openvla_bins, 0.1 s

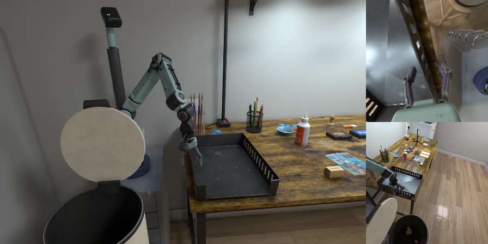R 32 156 773, 11 92 37, -99 13 -1, 53. Camera 458, -4 -93 -36

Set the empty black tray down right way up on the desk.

127 116 122 128 127 130 254
